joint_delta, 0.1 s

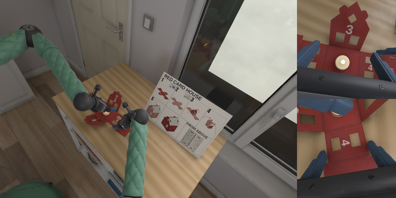R joints 54 33 -54 97 -88 84 -55, 766 -40 16, -19 59 -79, 95 30 0, 89. L joints 91 34 -102 121 -138 92 108, 743 71 76, 65 20 -73, 29 -96 0, 110. Torso joints 600. Camera 486 -501 864, 47 45 -76, 78 -61 12

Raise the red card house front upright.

R497501499500496496497494 L511527490530483454453500 T503
